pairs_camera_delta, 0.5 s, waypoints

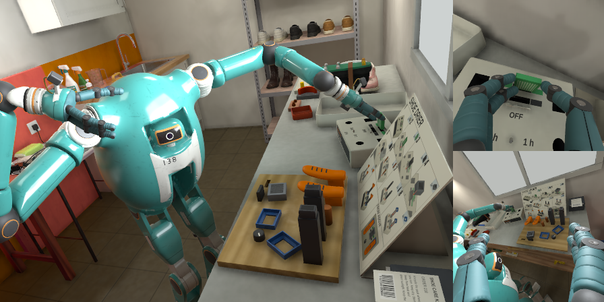R -265 -97 769, 97 9 23, 10 71 -70, 126, tips 0 -75 146, 12 74 147, -12 74 147. L 538 -126 1172, 86 50 13, -2 28 -96, 38, tips 0 28 146, 12 -29 147, -12 -24 146. Base. Camera 644, -20 -88 -44

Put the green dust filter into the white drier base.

R: position x=+0 y=+0 z=+0 | L: position x=+2 y=+10 z=+8 rotation rx=-0.1 ry=+2.0 rz=-2.7 grip=-4 thumb thumb_x=+0 thumb_y=-2 thumb_z=-1 index index_x=+0 index_y=+3 index_z=-1 middle middle_x=+0 middle_y=-1 middle_z=+0 | base forward=+0 left=+0 turn_left=+0.0
